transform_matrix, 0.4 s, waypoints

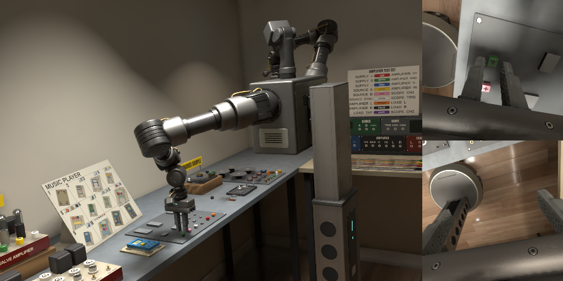R 305 -465 436, 0 0 -100, 0 -100 0, 110. L 356 379 32, 0 0 -100, 100 4 0, 21. Base. Camera -643 1603 623, 55 -82 -16, -83 -55 -9
right matrix: 1.000 0.000 0.001 0.305 0.000 -1.000 0.000 -0.465 0.001 0.000 -1.000 0.436; gripper: 0.110
left matrix: -0.040 0.999 0.001 0.356 0.999 0.040 0.003 0.379 0.003 0.001 -1.000 0.032; gripper: 0.021
base: 0.000 0.000 0.000

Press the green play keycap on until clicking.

right matrix: 1.000 0.000 0.000 0.305 0.000 -1.000 0.000 -0.465 0.000 0.000 -1.000 0.436
left matrix: -0.046 0.999 0.001 0.356 0.999 0.046 0.002 0.378 0.002 0.001 -1.000 0.020
